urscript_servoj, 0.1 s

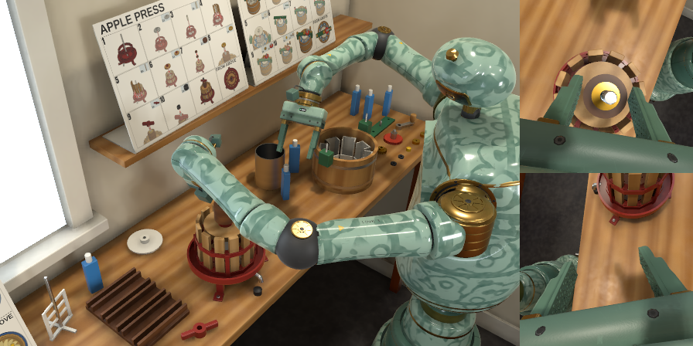R joints 109 48 -96 114 -86 64 -38, 448 -80 254, 8 60 -80, 99 -14 0, 72. L joints 94 30 -76 65 -104 108 -102, 571 135 236, -12 -49 -86, -97 24 0, 54. Torso joints 350. Base. Camera 225 1094 1057, 21 -78 -59, -96 -26 1
servoj([1.9020, 0.8396, -1.6778, 1.9897, -1.4991, 1.1108, -0.6615]) # right
rq_move(87) # right
servoj([1.6424, 0.5226, -1.3277, 1.1333, -1.8079, 1.8896, -1.7762]) # left
rq_move(130) # left
set_torso([0.350])
set_base([0.000, 0.000, 0.0000])

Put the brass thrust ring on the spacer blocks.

servoj([1.9026, 0.8398, -1.6776, 1.9912, -1.4996, 1.1105, -0.6599]) # right
servoj([1.6846, 0.5332, -1.3484, 1.1041, -1.8079, 1.9366, -1.8315]) # left
